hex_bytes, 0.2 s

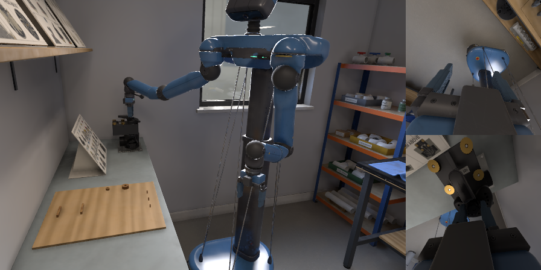R -492 437 1820, 0 100 1, -5 -1 100, 34. L 225 587 992, 0 100 0, -74 0 68, 94. Base. Camera 1541, 1 30 95, 100 -4 0

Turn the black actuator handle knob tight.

7F57F9774800800800A38800800800800800800000800800800
